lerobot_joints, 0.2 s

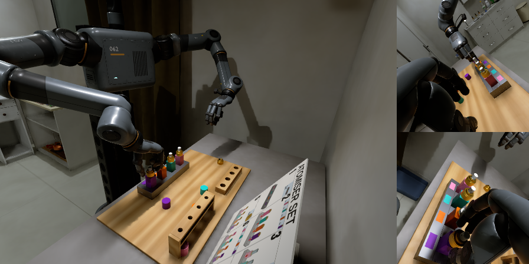R joints 48 77 -69 119 104 -44 -51, 452 -166 107, 1 -1 -100, 0 100 -1, 34, tips 17 22 124, 26 72 125, 6 72 125, -13 40 67. L joints 79 91 -119 112 -2 39 56, 446 194 182, 5 -33 -94, -12 93 -34, 36, tips 17 -20 123, 26 -73 125, 6 -72 124, -13 -40 67. Torso joints 706. Camera 925 -482 493, -58 70 -40, 76 65 4
{"right_j1.pos": 48.2, "right_j2.pos": 76.5, "right_j3.pos": -68.7, "right_j4.pos": 119.1, "right_j5.pos": 103.6, "right_j6.pos": -44.5, "right_j7.pos": -51.5, "right_grip.pos": 35, "right_thumb_x.pos": 16.7, "right_thumb_y.pos": 21.7, "right_thumb_z.pos": 123.5, "right_index_x.pos": 25.8, "right_index_y.pos": 72.4, "right_index_z.pos": 124.7, "right_middle_x.pos": 5.6, "right_middle_y.pos": 71.6, "right_middle_z.pos": 124.5, "right_ring_x.pos": -13.1, "right_ring_y.pos": 40.1, "right_ring_z.pos": 66.6, "left_j1.pos": 78.6, "left_j2.pos": 91.4, "left_j3.pos": -118.5, "left_j4.pos": 111.7, "left_j5.pos": -2.1, "left_j6.pos": 39.2, "left_j7.pos": 56.2, "left_grip.pos": 37, "left_thumb_x.pos": 16.9, "left_thumb_y.pos": -20.3, "left_thumb_z.pos": 123.2, "left_index_x.pos": 25.9, "left_index_y.pos": -72.7, "left_index_z.pos": 124.8, "left_middle_x.pos": 5.6, "left_middle_y.pos": -72.2, "left_middle_z.pos": 124.1, "left_ring_x.pos": -13.1, "left_ring_y.pos": -40.2, "left_ring_z.pos": 66.5, "t1.pos": 705.8}

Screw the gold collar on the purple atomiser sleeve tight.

{"right_j1.pos": 51.5, "right_j2.pos": 68.1, "right_j3.pos": -66.4, "right_j4.pos": 109.2, "right_j5.pos": 112.7, "right_j6.pos": -64.1, "right_j7.pos": -77.0, "right_grip.pos": 35, "right_thumb_x.pos": 16.7, "right_thumb_y.pos": 21.5, "right_thumb_z.pos": 123.5, "right_index_x.pos": 25.4, "right_index_y.pos": 72.5, "right_index_z.pos": 124.7, "right_middle_x.pos": 5.6, "right_middle_y.pos": 71.7, "right_middle_z.pos": 124.5, "right_ring_x.pos": -13.3, "right_ring_y.pos": 40.0, "right_ring_z.pos": 65.9, "left_j1.pos": 78.5, "left_j2.pos": 91.4, "left_j3.pos": -118.5, "left_j4.pos": 111.6, "left_j5.pos": -2.0, "left_j6.pos": 39.3, "left_j7.pos": 56.2, "left_grip.pos": 37, "left_thumb_x.pos": 17.0, "left_thumb_y.pos": -20.3, "left_thumb_z.pos": 123.2, "left_index_x.pos": 25.7, "left_index_y.pos": -72.6, "left_index_z.pos": 124.7, "left_middle_x.pos": 5.6, "left_middle_y.pos": -71.5, "left_middle_z.pos": 124.3, "left_ring_x.pos": -13.2, "left_ring_y.pos": -40.2, "left_ring_z.pos": 66.6, "t1.pos": 705.8}
